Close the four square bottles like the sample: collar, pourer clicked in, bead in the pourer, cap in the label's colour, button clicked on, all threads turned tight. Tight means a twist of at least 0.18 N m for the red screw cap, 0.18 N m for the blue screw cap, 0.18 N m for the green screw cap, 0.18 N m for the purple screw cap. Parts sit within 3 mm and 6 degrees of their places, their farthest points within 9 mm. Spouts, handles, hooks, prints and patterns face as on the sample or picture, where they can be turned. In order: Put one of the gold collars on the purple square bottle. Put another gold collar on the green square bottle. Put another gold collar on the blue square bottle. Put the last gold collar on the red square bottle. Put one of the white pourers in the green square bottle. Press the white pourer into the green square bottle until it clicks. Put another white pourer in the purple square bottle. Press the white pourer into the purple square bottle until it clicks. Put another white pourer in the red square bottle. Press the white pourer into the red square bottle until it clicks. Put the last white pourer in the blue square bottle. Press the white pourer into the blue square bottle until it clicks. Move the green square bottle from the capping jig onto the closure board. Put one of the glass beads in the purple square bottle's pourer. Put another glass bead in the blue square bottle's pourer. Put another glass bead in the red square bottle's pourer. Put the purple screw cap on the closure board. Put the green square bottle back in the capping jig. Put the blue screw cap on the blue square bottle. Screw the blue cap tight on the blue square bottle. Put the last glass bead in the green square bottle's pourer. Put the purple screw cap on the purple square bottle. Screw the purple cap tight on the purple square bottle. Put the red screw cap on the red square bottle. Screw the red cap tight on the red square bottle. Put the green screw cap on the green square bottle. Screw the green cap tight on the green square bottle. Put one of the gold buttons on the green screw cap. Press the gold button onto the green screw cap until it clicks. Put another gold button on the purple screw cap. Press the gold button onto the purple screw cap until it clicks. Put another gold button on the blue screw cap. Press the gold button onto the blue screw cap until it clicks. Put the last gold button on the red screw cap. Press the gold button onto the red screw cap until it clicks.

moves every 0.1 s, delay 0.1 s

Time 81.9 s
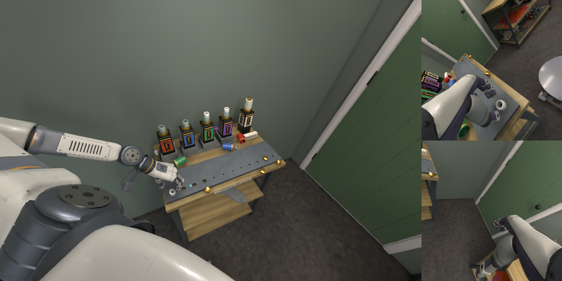C544 R645594250500600500553500585096t515488623i521606624m504606625r487607622l472604602e599490181 L457647330500600500400500495035t515478624i523429625m506428625r490460566l479461560e379544304 E532544

L500515500
L500510500
hold
hold
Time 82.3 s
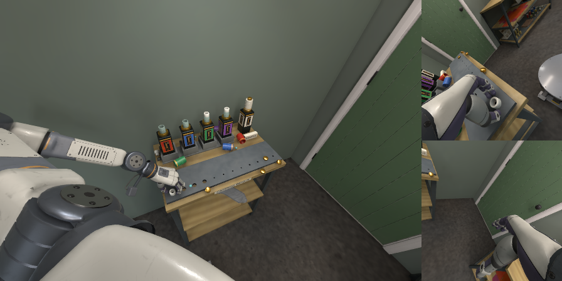C544 R645594250500600500553500585096t515488623i521606624m504606625r487607622l472604602e599490181 L457654330500600500400500495035t515478624i523429625m506428625r490460566l479461560e380549307 E532544

hold
Lt500496500i500504500m500505500
hold
Lt500496500i500504500m500505500
Lt500496500i500504500m500505500
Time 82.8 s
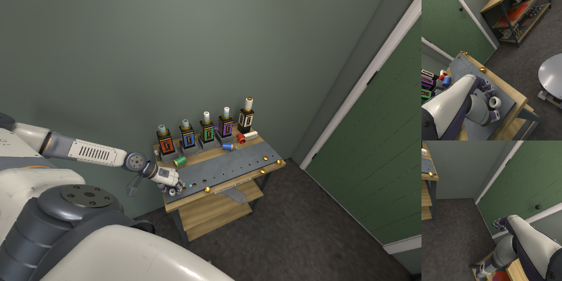C544 R645594250500600500553500585096t515488623i521606624m504606625r487607622l472604602e599490181 L457654330500600500400500495029t515476624i523432625m506432625r490460566l479461560e380549307 E532544

Li500504500m500505500
Lt499496500i500504500m500505500
Lt500501500i500499500m500505500
Lt500499500i501500500m500501500
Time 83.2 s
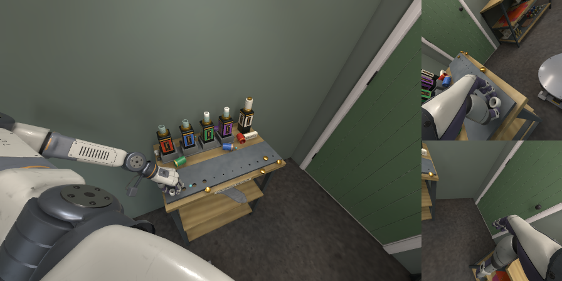C544 R645594250500600500553500585096t515488623i521606624m504606625r487607622l472604602e599490181 L457654330500600500400500495021t515473624i523436625m506438625r490460566l479461560e380549307 E532544

Lt501494499i500502500m500501499r500500499l500500499
Lt501490498i499504499m500502498r500500497l500500497
L500495500t500495499i499502500m500502499
L500484501t500495499i500503499m500503499r500500497l501500497
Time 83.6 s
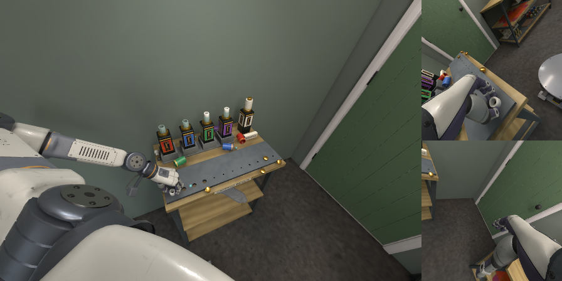C544 R645594250500600500553500585096t515488623i521606624m504606625r487607622l472604602e599490181 L457654330500600500400500495019t516471624i524436625m506438625r490460564l479461558e380549307 E532544

L498470509t500494499r500500497
L495459520500499500500t500493498m500504498r500500497l501499498
L493453530t500491498i499504499m500505498r500500497l500499498
L492452537500498500500i499505499r500500497l500500498e494493485
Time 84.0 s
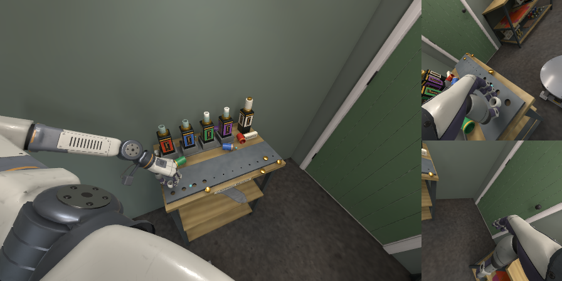C544 R645594250500600500553500585096t515488623i521606624m504606625r487607622l472604602e599490181 L456641336500600500400500494019t515471624i524436625m506438625r490460561l479460555e378543302 E532544

L491454541500498500500t500491498l500500498
L490456542500497500500t500490497m500505498r500499498l500499498
L489457543t501489497
L489457544500498500500i499505498m500506498r500499499l500499499
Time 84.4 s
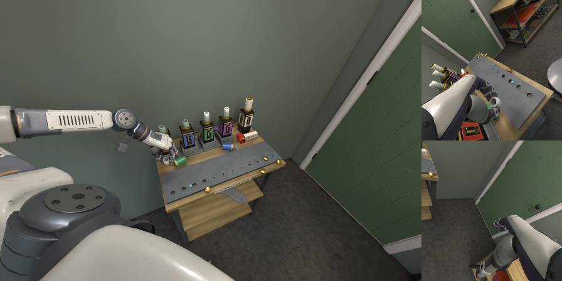C544 R645594250500600500553500585096t515488623i521606624m504606625r487607622l472604602e599490181 L452621352500600500400500491018t515471624i524436625m506438625r490460558l479460552e377541298 E532544

L489460545499498500500i499506498r499499499l500499499
L488462547500497500500
L488467547
L487474545500498500500r500499499
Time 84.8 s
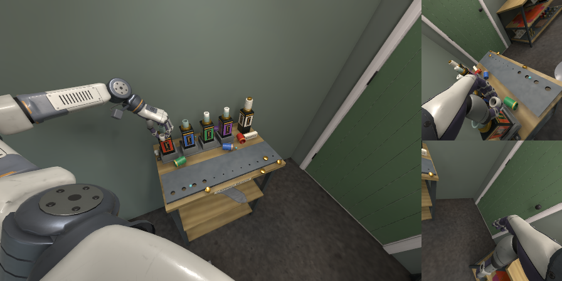C544 R645594250500600500553500585096t515488623i521606624m504606625r487607622l472604602e599490181 L447605371500600500401500488018t515471624i524437625m506439625r490459557l478458551e378546303 E532544

L489485537
L491494527
L495500516
L498501506
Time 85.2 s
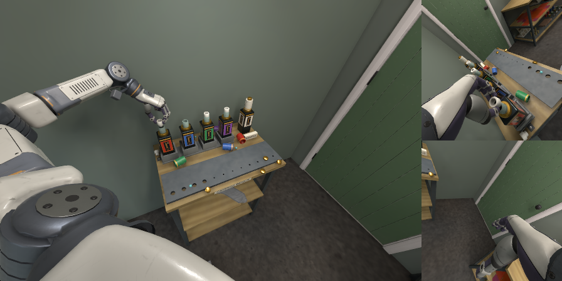C544 R645594250500600500553500585096t515488623i521606624m504606625r487607622l472604602e599490181 L443599385501600499401500486018t515471624i524437625m506439625r490458556l478458551e383553312 E532544

hold
hold
L499503501
L499507503
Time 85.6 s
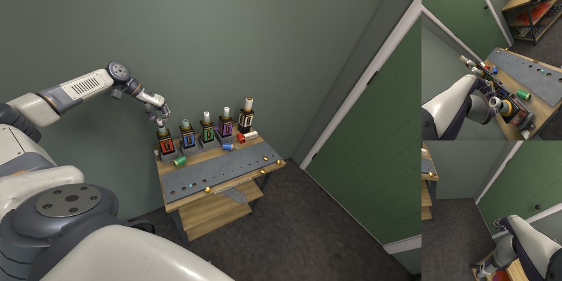C544 R645594250500600500553500585096t515488623i521606624m504606625r487607622l472604602e599490181 L442599386500600500401500487018t515471624i524437625m506439625r490458556l478458551e384554313 E532544

L499510503
L500510502
L500509500
L500507500
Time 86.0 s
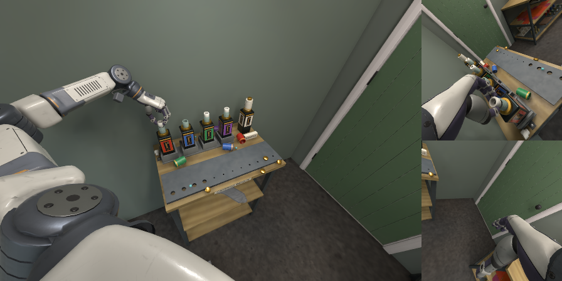C544 R645594250500600500553500585096t515488623i521606624m504606625r487607622l472604602e599490181 L442603387500600500401500487018t516471624i524437625m506439625r490458556l478458551e384554313 E532544

L500504500
hold
L500501500
hold
hold
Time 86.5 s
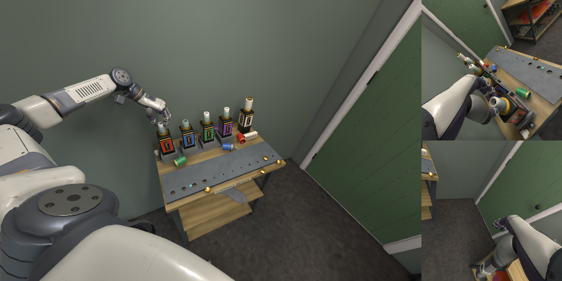C544 R645594250500600500553500585096t515488623i521606624m504606625r487607622l472604602e599490181 L442605387500600500401500487018t516471624i524437625m506439625r490458556l478458551e384554313 E532544

Lt500494499i500503500m500503499
L500501501t500501500i500501500m500501500
Lt500502500i500498500m500498500
L500499500t500504500i500496500m500496500
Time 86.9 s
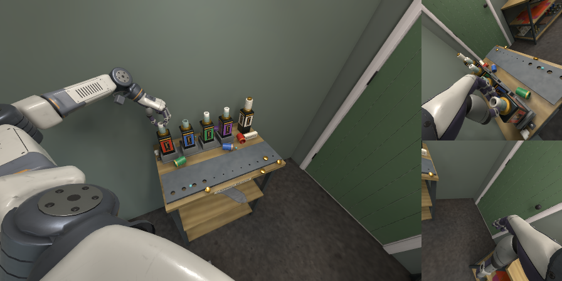C544 R645594250500600500553500585096t515488623i521606624m504606625r487607622l472604602e599490181 L442605387500600500401500487020t516473624i524436625m506438625r490458556l478458551e384554313 E532544

L500495499i500496500
L500491498t500501500m500496500
L501489497m500496500r500501502l500501501
L501488498i499500500r500501506l501502505
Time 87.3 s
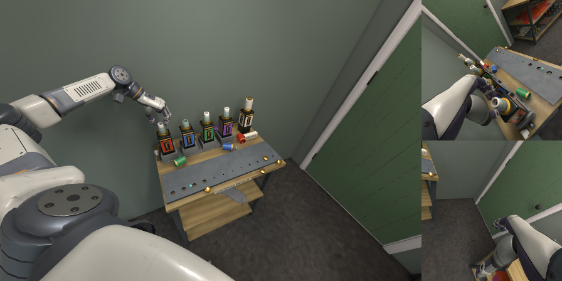C544 R645594250500600500553500585096t515488623i521606624m504606625r487607622l472604602e599490181 L442603386500600500401500487027t516475624i524432625m506434625r490458556l478458551e384554313 E532544

L500492499r500501505l500501504
Lt499500500l500501503
Lr500500502l501502503
Lr500500502l501501503
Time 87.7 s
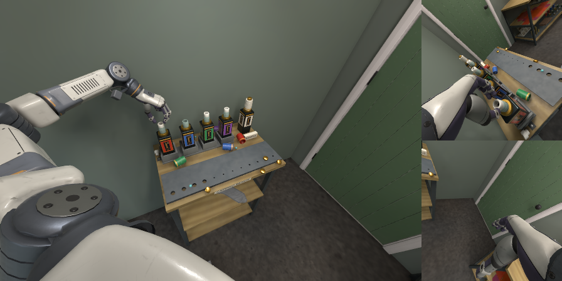C544 R645594250500600500553500585096t515488623i521606624m504606625r487607622l472604602e599490181 L442600386500600500401500487028t515475624i523432625m506431625r490460562l478460556e383554313 E532544

Lr500500502
Lt500495500i500505500m500505500r500500503l500499502
hold
Lt500495500i500505500m500505500l500500501
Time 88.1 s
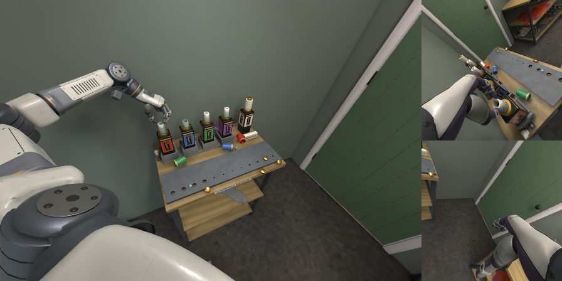C544 R645594250500600500553500585096t515488623i521606624m504606625r487607622l472604602e599490181 L442600386500600500401500487023t515473624i523435625m506434625r490460565l479461559e383554313 E532544

Lt500496500i500505500m500505500
Lt500496500i500505500m500505500
Lt500496500i500505500m500505500
Lt500495500i500505500m500505500
